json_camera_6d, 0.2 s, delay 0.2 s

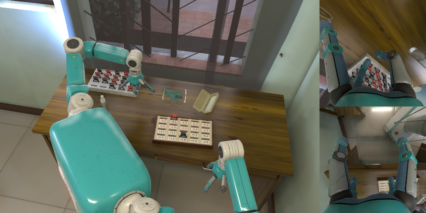R 236 289 1104, -1 67 75, -53 -64 56, 126, tips 0 -73 123, 72 0 123, 0 72 123, -72 0 123. L -123 -85 1522, -1 67 75, -16 74 -66, 17, tips 0 15 123, 94 0 110, 0 -15 123, -92 0 112. Base. Camera 1197, 0 -67 -75
{"right": {"position": [0.236, 0.289, 1.104], "rotation": [-0.849, 0.391, -0.355, -0.528, -0.635, 0.563], "gripper": 0.126, "thumb": [0.000, -0.073, 0.123], "index": [0.072, 0.000, 0.123], "middle": [0.000, 0.072, 0.123], "ring": [-0.072, 0.000, 0.123]}, "left": {"position": [-0.123, -0.085, 1.522], "rotation": [0.987, 0.124, -0.103, -0.161, 0.735, -0.659], "gripper": 0.017, "thumb": [0.000, 0.015, 0.123], "index": [0.094, 0.000, 0.110], "middle": [0.000, -0.015, 0.123], "ring": [-0.092, 0.000, 0.112]}, "base": [0.000, 0.000, 0.000]}

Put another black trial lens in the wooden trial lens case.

{"right": {"position": [0.236, 0.289, 1.104], "rotation": [-0.849, 0.391, -0.355, -0.528, -0.635, 0.564], "gripper": 0.126, "thumb": [0.000, -0.073, 0.123], "index": [0.072, 0.000, 0.123], "middle": [0.000, 0.072, 0.123], "ring": [-0.072, 0.000, 0.123]}, "left": {"position": [-0.209, -0.127, 1.557], "rotation": [0.983, 0.140, -0.115, -0.181, 0.732, -0.656], "gripper": 0.017, "thumb": [0.000, 0.015, 0.124], "index": [0.097, 0.000, 0.108], "middle": [0.000, -0.015, 0.123], "ring": [-0.097, 0.000, 0.108]}, "base": [0.000, 0.000, 0.000]}
